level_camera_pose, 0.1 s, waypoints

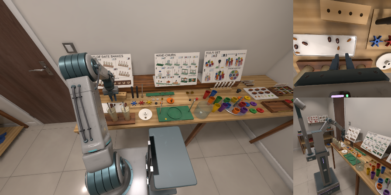R -274 626 569, 2 100 -7, 99 0 16, 20. Base. Head -95 47. Camera 736, 0 73 69, 100 0 0
R432657392502600493599500516020 B500500500 E500500

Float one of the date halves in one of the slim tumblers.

R428668397501600495599500513020 E501500
